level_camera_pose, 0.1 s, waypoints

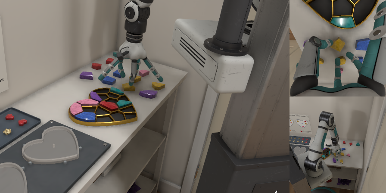R 3 487 1013, 0 100 1, -19 -1 98, 53, tips 0 -34 147, 112 -36 130, 20 28 147, -20 28 147, -113 -37 129. Base. Camera 535, 6 48 87, 99 -12 0
R501622503500600501481499598053t500500500i500500500m500500500r500500500l500500500 B500500500

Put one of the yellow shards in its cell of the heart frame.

R501628503500600501481500598035t500510500m495493500r507492500l499499499
